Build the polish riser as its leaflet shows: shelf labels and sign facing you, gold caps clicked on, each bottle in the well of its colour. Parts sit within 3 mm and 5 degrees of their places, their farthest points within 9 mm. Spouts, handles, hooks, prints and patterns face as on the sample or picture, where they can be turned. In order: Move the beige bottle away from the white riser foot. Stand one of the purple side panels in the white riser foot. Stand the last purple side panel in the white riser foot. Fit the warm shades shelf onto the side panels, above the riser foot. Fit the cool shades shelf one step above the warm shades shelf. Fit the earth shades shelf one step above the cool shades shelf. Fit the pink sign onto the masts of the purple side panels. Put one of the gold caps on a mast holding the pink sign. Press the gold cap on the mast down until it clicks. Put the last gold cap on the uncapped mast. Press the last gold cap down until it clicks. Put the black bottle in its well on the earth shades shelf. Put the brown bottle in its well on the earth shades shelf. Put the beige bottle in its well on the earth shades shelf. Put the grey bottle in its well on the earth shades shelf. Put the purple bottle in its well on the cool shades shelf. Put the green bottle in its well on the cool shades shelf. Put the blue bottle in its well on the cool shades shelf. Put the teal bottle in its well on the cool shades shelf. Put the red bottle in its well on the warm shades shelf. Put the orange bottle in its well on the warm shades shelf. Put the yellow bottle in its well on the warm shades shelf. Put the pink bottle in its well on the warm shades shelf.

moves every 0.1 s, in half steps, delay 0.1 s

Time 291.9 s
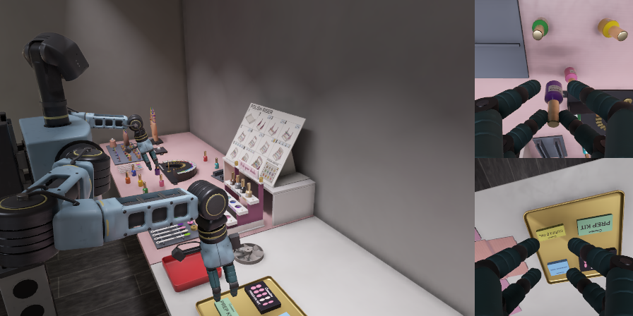C519 R496631399512599503474500596028t519478631i519522631m481522631r481478631e424568358 L402642619522597513453499588026t518521631i519479631m481487632r481512631e320579584

L636482377500494498500e613580518
L636484377500494500500e632578510
L636484377500494498500e641568501
L636484375500494498500
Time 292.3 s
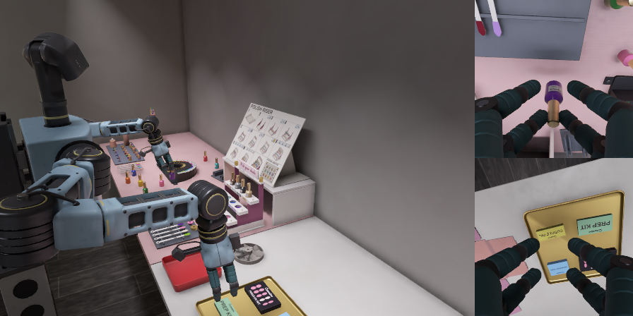C519 R496631399512599503474500596028t519478631i519522631m481522631r481478631e424568358 L424639600522597513450500586026t518521631i519479631m481487632r481512631e336593587

L634482375500494498500
L634482375500494498500
L634482375500494498500
L634484377500494498500
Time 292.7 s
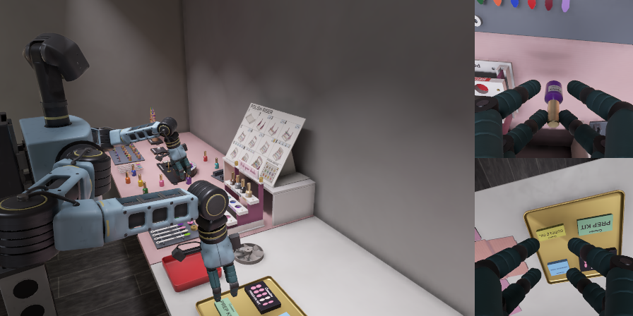C519 R496631399512599503474500597028t519478631i519522631m481522631r481478631e424569358 L447637580521597514446500584026t518521631i519479631m481487632r481512631e362601585

L634484377500492498500
L634486377500492498500
L634488375500492498500
L632492375498492498500
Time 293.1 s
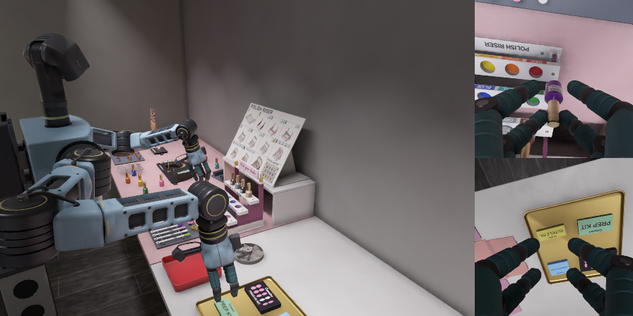C519 R496631399512599503474500597028t519478631i519522631m481522631r481478631e424569358 L469635561521597515443499582026t518521631i519479631m481487632r481512631e387602574

L627500378498492498500
L619506385500492498500
L592516406500494498500
L565520431500494496500
